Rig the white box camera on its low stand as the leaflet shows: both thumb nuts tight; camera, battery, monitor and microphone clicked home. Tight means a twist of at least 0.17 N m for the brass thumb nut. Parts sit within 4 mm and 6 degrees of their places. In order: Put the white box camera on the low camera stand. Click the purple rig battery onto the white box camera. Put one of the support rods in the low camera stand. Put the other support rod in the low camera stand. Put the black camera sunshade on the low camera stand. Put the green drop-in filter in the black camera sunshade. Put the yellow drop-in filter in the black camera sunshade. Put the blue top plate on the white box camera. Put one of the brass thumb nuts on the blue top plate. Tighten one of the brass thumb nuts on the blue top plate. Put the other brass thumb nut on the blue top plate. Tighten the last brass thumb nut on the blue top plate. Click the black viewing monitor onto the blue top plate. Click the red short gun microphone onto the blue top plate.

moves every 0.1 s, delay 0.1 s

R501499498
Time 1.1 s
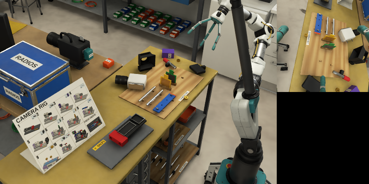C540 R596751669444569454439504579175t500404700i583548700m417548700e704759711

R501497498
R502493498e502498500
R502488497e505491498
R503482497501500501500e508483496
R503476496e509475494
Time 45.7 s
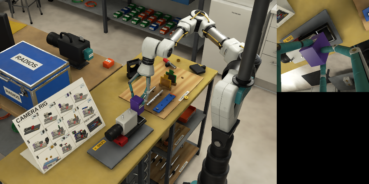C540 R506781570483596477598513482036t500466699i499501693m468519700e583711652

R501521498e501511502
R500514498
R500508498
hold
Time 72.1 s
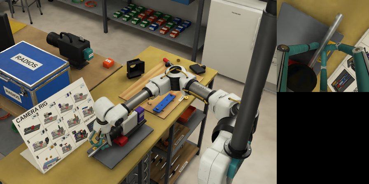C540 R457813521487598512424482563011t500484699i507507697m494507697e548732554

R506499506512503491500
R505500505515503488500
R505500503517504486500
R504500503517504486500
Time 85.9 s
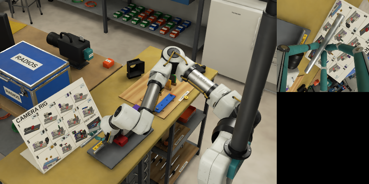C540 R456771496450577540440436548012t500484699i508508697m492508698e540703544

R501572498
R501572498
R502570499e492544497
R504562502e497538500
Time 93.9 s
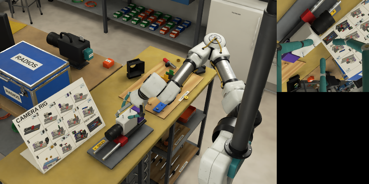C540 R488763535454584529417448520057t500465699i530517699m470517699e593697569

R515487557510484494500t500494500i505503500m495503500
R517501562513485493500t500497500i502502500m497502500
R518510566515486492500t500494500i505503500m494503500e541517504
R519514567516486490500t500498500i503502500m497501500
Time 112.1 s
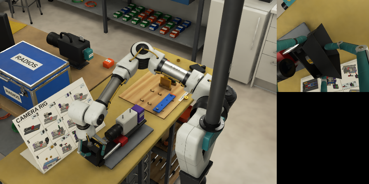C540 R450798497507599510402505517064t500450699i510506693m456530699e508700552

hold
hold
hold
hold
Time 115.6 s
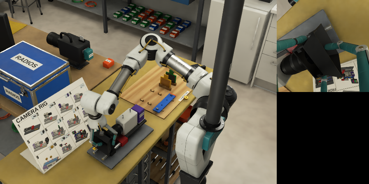C540 R462798513509599511402507517064t500450699i510506693m456530699e518697567

hold
R501498499
R500499499500500500500t501521498m524478496
Rt500507500m507491500
Rt500499500m499500500
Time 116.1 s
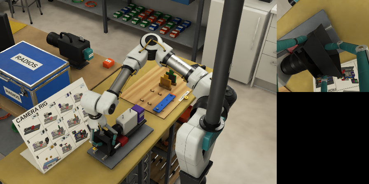C540 R462798513509599511402507517063t500451699i510506693m457532699e518697567

Rt500498500i501501500m497499500
Rt500498500i502501500m497499500
R501498498t500498500i503502500m498499500
Rt500495500i508505502m495501500e499498498
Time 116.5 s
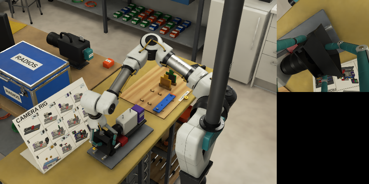C540 R462798513509599510402507517069t500447699i512506693m454532700e518697567

Rt500489500i521512505m490503500
Rt500489500i529517505m488503500
Rt500495500i528516503m493501500
Rt500501500i519511501m499499500
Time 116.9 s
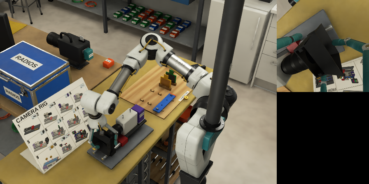C540 R462797513509599511402507517104t500436700i538522699m442535700e518697566

Rt500503500m502498500
Rt500503500m503498500
Rm504497500
Rm504497500
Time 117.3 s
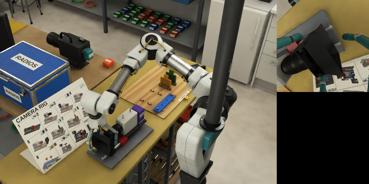C540 R462797513509599511402507517111t500439700i551530699m444533700e518697566

R500496498
R500492498
R500484498
R499476498
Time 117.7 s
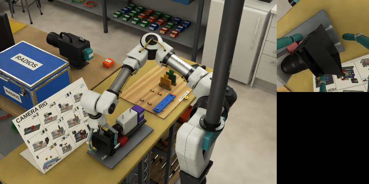C540 R462796513509599511402507517108t500439700i552530699m447530700e519696566

R499469498
R499465499t500502500m502499500
R500465506500498503500t500505500i494497500m506497500e514481506
R501465516500496507500t500502500i498499500m501499500
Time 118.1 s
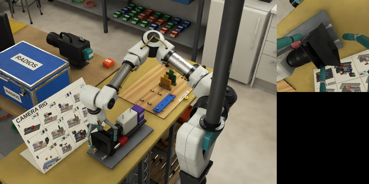C540 R462787513508599511402507516106t500441700i551530699m448530700e521691566

R503467533500493513500t500504500i495497500m504498500
R505469548501490517500i498499500m502499500
R506471560503488521500t500504500i495497500m505497500
R507472566505486523500t500511499i487492499m513492499
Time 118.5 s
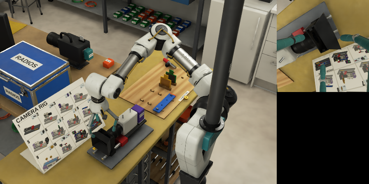C540 R461777523494599511401493509096t500445700i546527699m453527700e536687578

R507473567507486523500t500501500i499499500m501500500e577503546
R509475567510486522500t500509499i491495499m509495499e577507540
R512480565512487520500t500500501i503502500m498501500
R518487563513488516500t500501500i500500501m501499500
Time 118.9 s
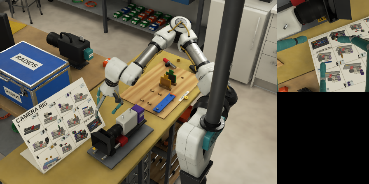C540 R462769546468594515405469493075t500455699i537521699m462522699e559688592

R526494562514490511500t500500501i502501501
R532501561514491506500t500503500i497498500m503498500e568523520
R537505560515491501500t500503500i496498500m504498500e565521515
R539507560514492498500t500510498i488493498m513493498e561521510
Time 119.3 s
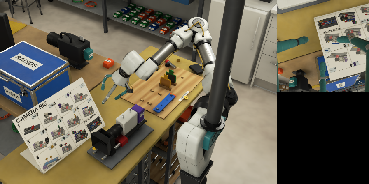C540 R468767566455586523411460477075t500455700i538522700m462522699e580695599

R539508560514492495500t500504500i497498500m503498500e558520507
R539508560513493493500t500505500i494497500m505497500e554519504
R539508560513493491500t500512499i486492498m513492498e549518501
R539507559513493491500t500504500i498499500m502499500e548519499
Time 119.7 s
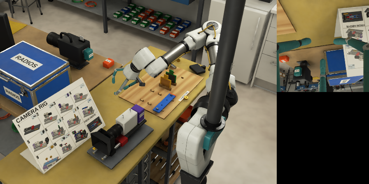C540 R481769586456584531413468463057t500463699i529517699m470517699e597701600

R539508559512493490500t500503500i498499500m502499500e546520498
R539508559512492490500t500500501i504502502m497502502e544521496
R539508560512492490500t500504500i495497500m506497500e541519494
R539508560512492489500t500501501i499500501m500500501e538522494
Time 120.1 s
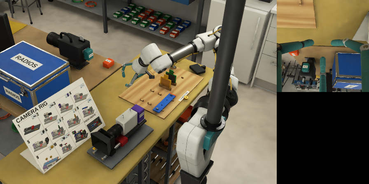C540 R493772606462584539414482453047t500469699i525515699m474515699e611706600

R539507561511492489500t500501500i498499500m501499500
R539508561509492488500t500508498i491495497m508495498
R539508561505492487500t500502500i498499500m502499500
R540507560502492485500t500503501i498499501m503499501
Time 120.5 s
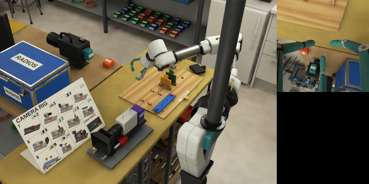C540 R505775626468583545417498444032t500476698i518511698m481511698e621713598

R543508557497491484500t500502501m500500501
R546509552493491483500t500505500i497498500m504498500
R552510546488491483500t500505500m503498500
R556511539484490483500t500505499i493496498m507496498e504498498
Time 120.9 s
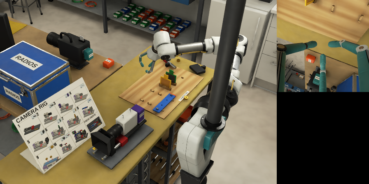C540 R520779644479590539424510436028t500479699i518510699m483510699e625715596

R560513535481489484500t500501500i498499500m501499500e502498499
R562513533479489486500t500504499i495497499m504497499e498495500
R561514531479489489500t500511497i488493496m512493496
R556512528480490492500t500501500i498499500m502499500
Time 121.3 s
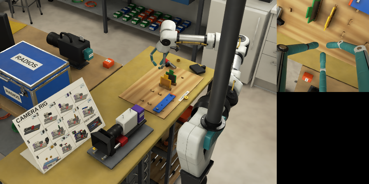C540 R539784655491598518433508426016t500484698i512507698m488507698e625714596

R545510522484491494500t500496502i506504502m494504502
R532506515488494496500t500494502i509505503
R518502508493496497500
R509500502
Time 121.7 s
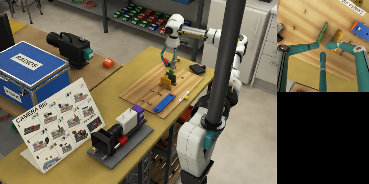C540 R553788661497600500440498420021t500483699i514509699m485509699e622713597

R504499499
hold
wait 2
R500502498
R500507498
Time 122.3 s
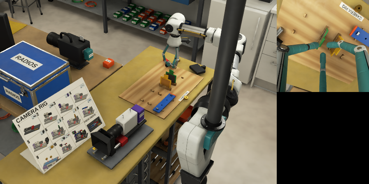C540 R555788662498600498441497419022t500483699i515509699m485509699e622713597

R500514498
R499520498
R499523498
R500522498500500500500
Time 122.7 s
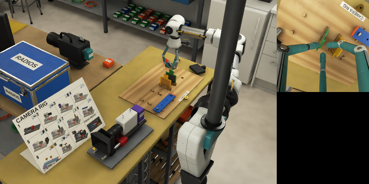C540 R554793662498600498441497419022t500483699i515509699m485509699e621714598

R500517498
R500512498
R500507498500500500500
hold
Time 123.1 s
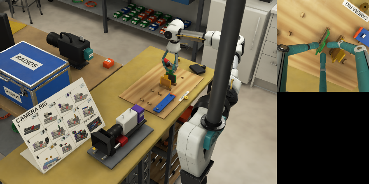C540 R554798662498600498441497419022t500483699i515509699m485509699e621715598

hold
Rt500502500i498499500m501499500
Rt500505500i496498500m503498500
Ri496497500
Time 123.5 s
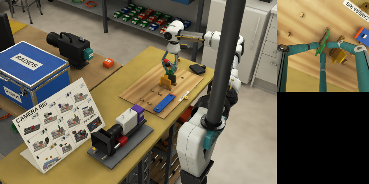C540 R554799662498600497441497419020t500484699i514508699m486508699e621715598

Rt500505500i496497500m503498500
Rt500504500i496498500m503498500
Rt500505500i496498500m503498500
Rt500505500i495497500m503498500
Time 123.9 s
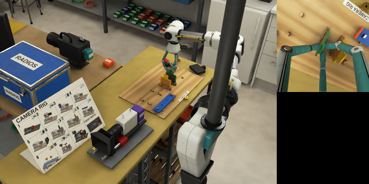C540 R554799662498600497441497419009t500490699i509505700m490506699e621715598

Rt500499500i500499500m504498501
Rm504498500
Ri501500499m505497499
Rm505496500
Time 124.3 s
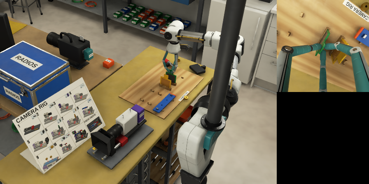C540 R554799662498600497441497419007t500489700i508505700m493505700e621715598

Rt500505498i494496498m505496498
Rt500510497i488493496m509494495
Rm509494495
Rt500509497
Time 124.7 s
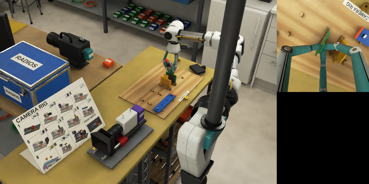C540 R554799662498600497441497419001t500491699i505504699m496503699e621715598

R500496498
R500493498
R500487498
R501482498
